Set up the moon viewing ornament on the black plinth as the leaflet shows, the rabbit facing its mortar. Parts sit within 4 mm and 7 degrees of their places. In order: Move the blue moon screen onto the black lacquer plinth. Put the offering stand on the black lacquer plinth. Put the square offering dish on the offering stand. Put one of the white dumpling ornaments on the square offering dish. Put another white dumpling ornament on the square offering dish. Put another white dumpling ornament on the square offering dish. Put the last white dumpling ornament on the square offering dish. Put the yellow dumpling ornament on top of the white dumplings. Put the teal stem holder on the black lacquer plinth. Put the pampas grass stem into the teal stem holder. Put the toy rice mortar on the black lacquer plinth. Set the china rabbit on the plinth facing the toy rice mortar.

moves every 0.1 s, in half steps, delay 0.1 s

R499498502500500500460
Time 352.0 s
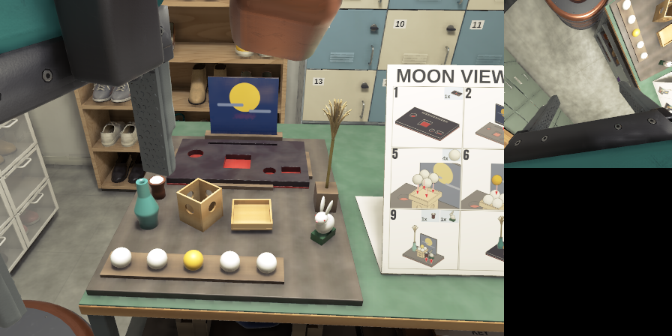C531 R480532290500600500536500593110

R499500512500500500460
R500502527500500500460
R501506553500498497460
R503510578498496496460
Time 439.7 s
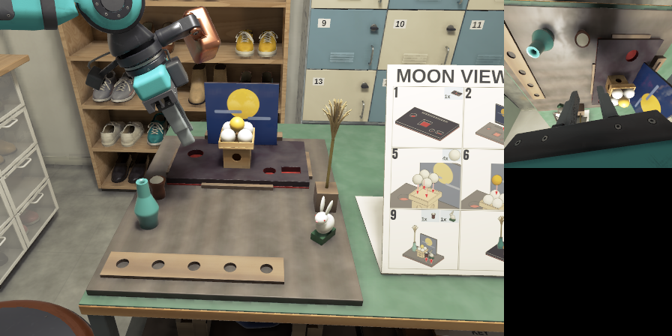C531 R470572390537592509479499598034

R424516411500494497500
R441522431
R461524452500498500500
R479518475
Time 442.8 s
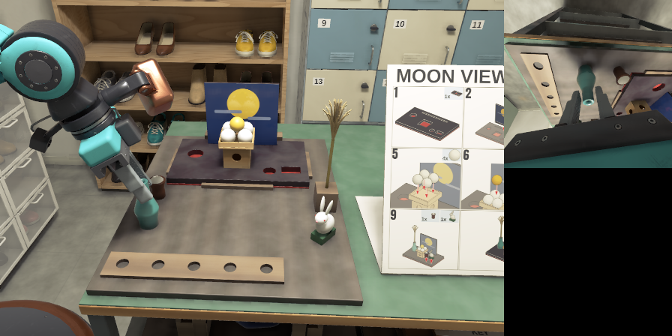C531 R459586374538592510474500597019

hold
hold
R499498502500500500494
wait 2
R497484500
R498468503
R501450516500498500500
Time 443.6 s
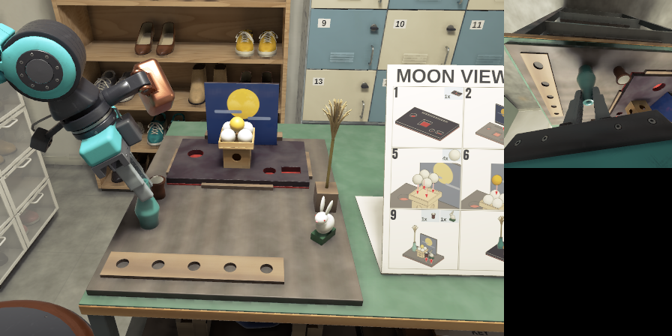C531 R459586374538592510474500597019

R507442532500494500500
R512444558500488500500
R519448580500484500500
R522462602500478500500
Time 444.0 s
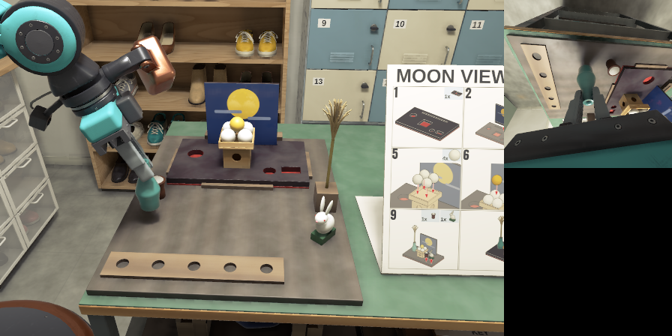C531 R460578378537592511472500596019

R526474618500474500500
R528486629501470498500
R530494633501468498500
R529502634503468500500
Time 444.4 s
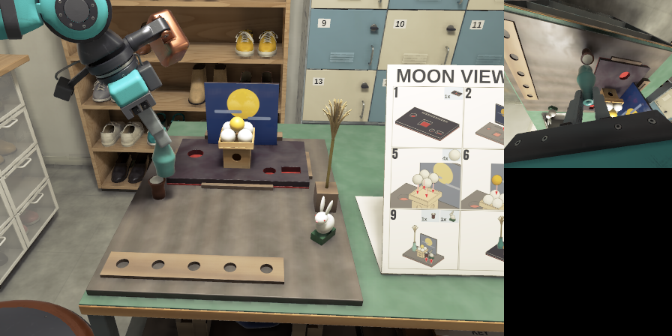C531 R464573396536592515459501591019

R527510630502470501500
R524522618502474501500
R521530601502478501500
R515536572
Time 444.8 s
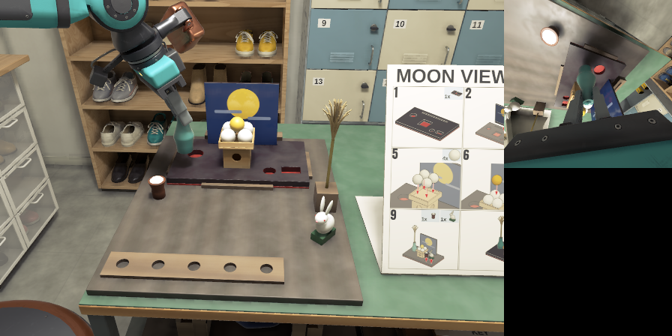C531 R469574417533592521445501583019

R509536546501490498500
R503526520
R500512507
hold
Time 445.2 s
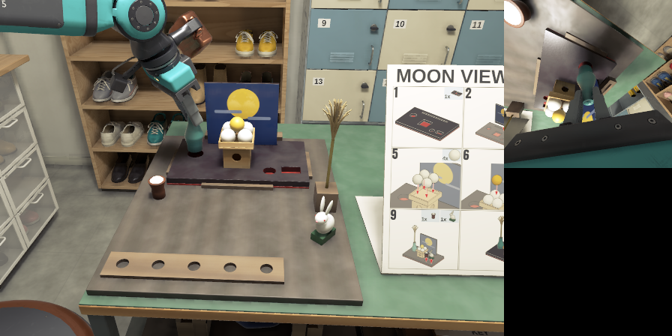C531 R471581427531592524439501579019

hold
hold
hold
hold
R497496498
hold
hold
R497498498
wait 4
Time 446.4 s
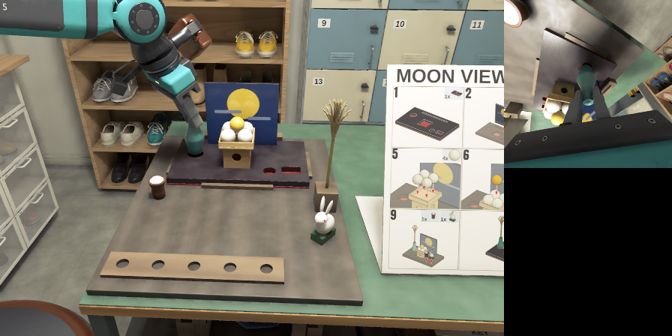C531 R471581427531592524439501579019

R498498499500500503500
R496502499
R496506499
R496510499499500502500
R496510499
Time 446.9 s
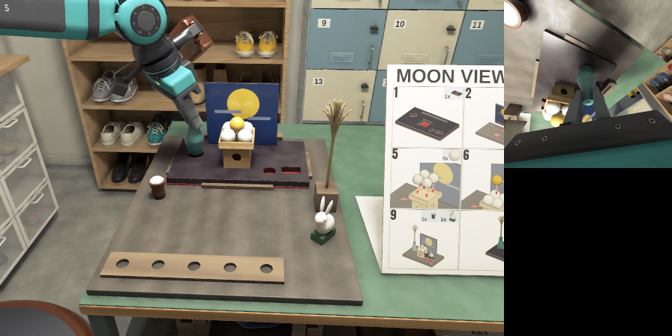C531 R471582427530592524438500579019

R498510499
R497510500
R497510500
R497510500
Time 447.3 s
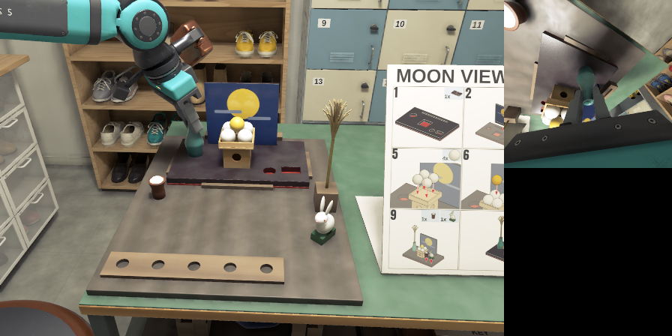C531 R471584427530593523438500579018

R497510500
hold
hold
R498496499
hold
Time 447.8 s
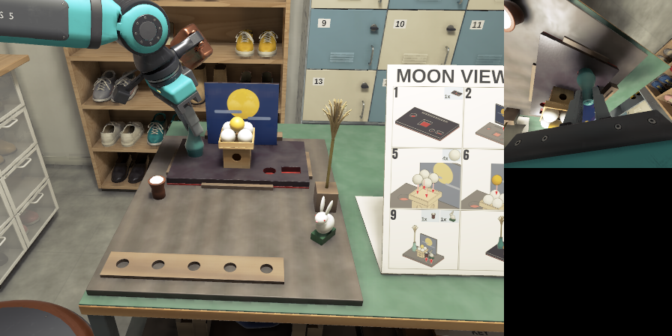C531 R471585427530593523438500579018

hold
hold
R496498499
hold
R496498499500500500521
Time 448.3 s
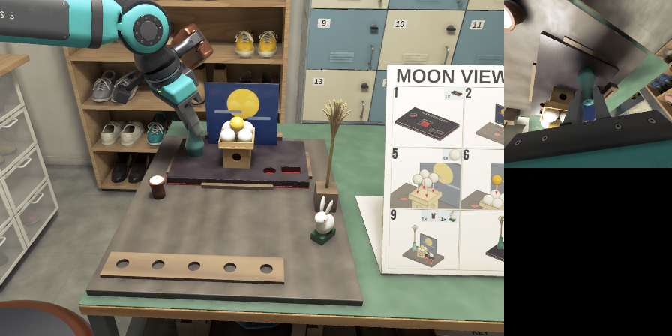C531 R471585427530593523438500579018

hold
hold
hold
hold
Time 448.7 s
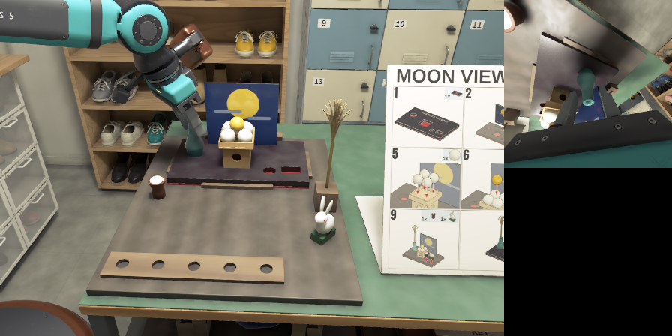C531 R471585427529593523438500579039

hold
R495482496
R493464493
R498446486501500498500
R506440477502500497500
R532442459505502494500
